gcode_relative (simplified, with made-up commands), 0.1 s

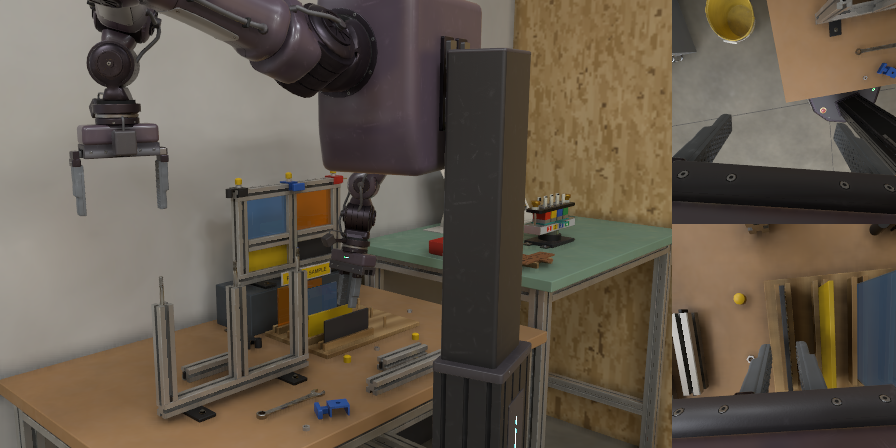R 356 -378 835, 5 21 -98, 96 -27 -1, 26. L 363 305 1169, -1 0 -100, -50 -87 0, 110. Base. Camera -467 1083 1344, 49 -85 -19, -86 -50 -1

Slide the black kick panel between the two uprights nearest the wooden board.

T1 G91 G1 X0.4 Y-0.1 Z-4.9
